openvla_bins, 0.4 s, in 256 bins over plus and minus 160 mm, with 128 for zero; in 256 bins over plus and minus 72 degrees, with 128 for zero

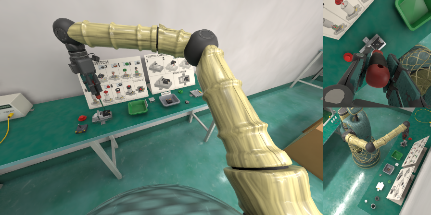R -341 -97 545, -1 76 65, 79 40 -47, 31. Head -6 41. Camera 497, 0 -75 -66

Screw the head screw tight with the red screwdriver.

129 128 128 129 190 182 0 128 128
